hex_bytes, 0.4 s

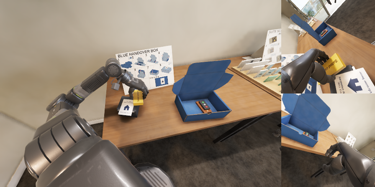R 485 389 109, 8 94 32, 21 -33 92, 30, tips 15 24 124, 24 69 125, 7 69 125, -10 40 66, -21 39 60. L -36 410 371, -2 100 2, -100 -2 -3, 50, tips 16 -11 124, 21 -76 125, 4 -76 125, -12 -76 122, -27 -71 109. Base. Head 41 42. Camera 1329, -4 71 70, 100 6 0

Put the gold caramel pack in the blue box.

800800800800800800AF5800800800800800800800800800800800800800800800A463817CC80C7AF7D1A38800800800800800800800800800800800800800800800800800800800800
